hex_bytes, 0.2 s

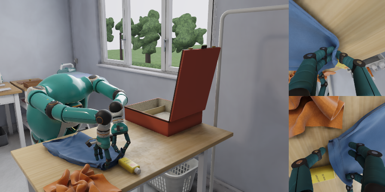R -205 584 1034, -9 99 12, -58 -15 80, 58, tips 0 -38 145, 12 37 147, -12 37 147. L -119 587 1142, 17 89 -43, 98 -18 2, 0, tips 0 3 144, 12 -13 146, -12 -14 146. Base. Camera 624, 0 25 97, 100 1 0

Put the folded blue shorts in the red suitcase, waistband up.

7F87E78858008008008BB800800800800800800800800800800800800800800800FFF800800800800800800800800800800800800
